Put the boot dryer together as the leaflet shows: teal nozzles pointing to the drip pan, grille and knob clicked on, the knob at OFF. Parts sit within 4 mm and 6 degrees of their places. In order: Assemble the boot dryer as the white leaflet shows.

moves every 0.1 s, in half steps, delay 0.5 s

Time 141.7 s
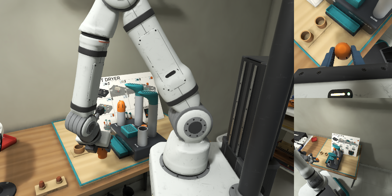C521 R462619422513579559597502476040e485485389

R547462530500540500500
R549462531502540500500
R555464532502540498500
R558468537500540498500
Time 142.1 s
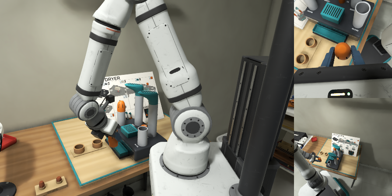C521 R473609429532579552584502446040e496479396

R565478542500540500500
R566492546500536500500
R553508538500526498500
R535516526502516498500
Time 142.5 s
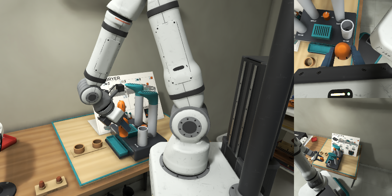C521 R483601435545579541565502424040e506476401

R518514512
hold
hold
hold
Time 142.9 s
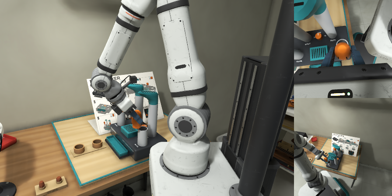C521 R496598443554580527543501410040e511475405

hold
R500504498
R500508498498500500500
R500510498
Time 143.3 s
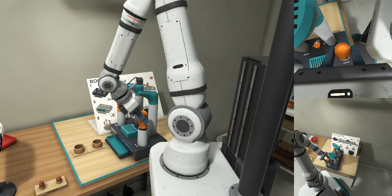C521 R500600446556579525539502408040e510475407

R500510500
R500510500
R500510500
R500510500
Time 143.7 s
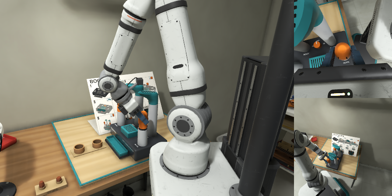C521 R500601445556579525539501408040e509476407

R500510500
R500510500
R500510500
R500510500
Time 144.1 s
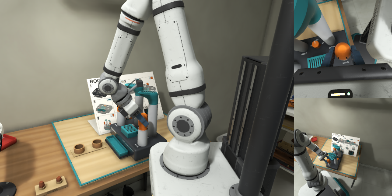C521 R500603445556579524539501408040e508476408

R500510500
R500510500
R500508500
hold
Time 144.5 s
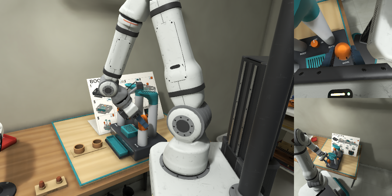C521 R500605445556579524539501408040e506477410

hold
R500502500500500500516
R500500500
hold
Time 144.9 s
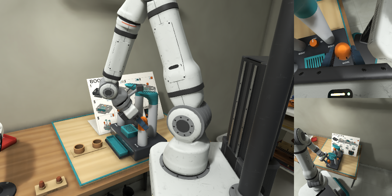C521 R500607445556579524539501408040e503478411

R500498500
hold
hold
hold
hold
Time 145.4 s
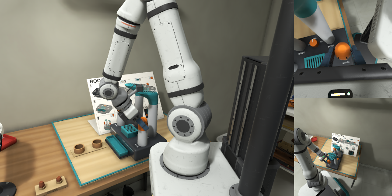C521 R500607445556579524539501408052e503478411

R495478497
R487454493
R477432483
R467426473500500502500
R453430453499500504500
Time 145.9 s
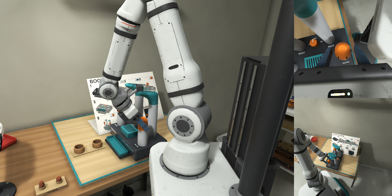C521 R500607445556579524539501408056e503478411

R442440437497500505500
R437448432497500505500
R440454436497502504540
R452462447497502504540
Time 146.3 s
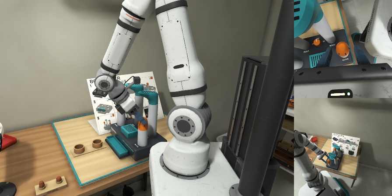C521 R495595442555580525539501408056e513474404

R463472460498500502540
R480486477500500500540
R491496492500500500540
R498500498500502500535
